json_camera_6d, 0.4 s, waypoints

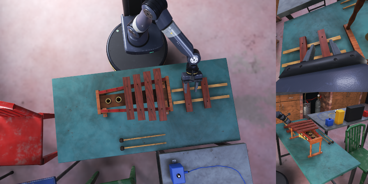R 317 -10 1200, 8 81 58, -99 12 -2, 50. Base. Camera 1306, 0 -11 -99
{"arm": {"position": [0.317, -0.010, 1.200], "rotation": [0.085, 0.578, -0.811, -0.993, 0.118, -0.020], "gripper": 0.050}, "base": [0.000, 0.000, 0.000]}

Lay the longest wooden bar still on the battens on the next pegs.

{"arm": {"position": [0.320, -0.006, 1.242], "rotation": [0.085, 0.579, -0.811, -0.993, 0.120, -0.018], "gripper": 0.050}, "base": [0.001, -0.001, 0.000]}
